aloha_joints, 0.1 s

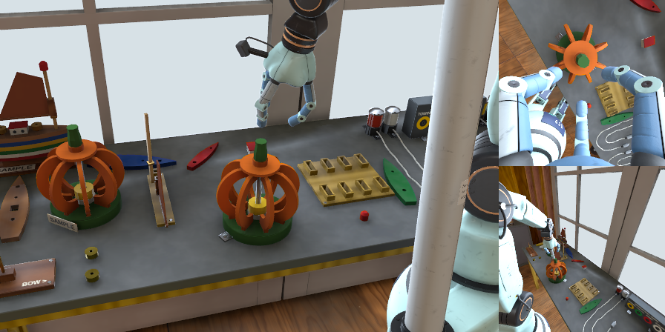R joints -27 -8 123 -6 44 100, 346 166 285, 23 10 -97, 34 -94 -2, 59, tips 0 -38 146, 33 19 146, -33 18 146. Torso joints 278. Base. Camera -351 691 737, 69 -47 -55, -55 -84 3
[-0.465, -0.143, 2.151, -0.103, 0.761, 1.744, 0.42, 0.000, -0.038, 0.146, 0.033, 0.019, 0.146, -0.033, 0.018, 0.146, 0.278, 0.000, 0.000, 0.000]

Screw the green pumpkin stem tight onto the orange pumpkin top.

[-0.475, -0.308, 2.331, -0.152, 0.564, 1.617, 0.42, 0.000, -0.038, 0.146, 0.033, 0.019, 0.146, -0.033, 0.019, 0.146, 0.278, 0.000, 0.000, 0.000]
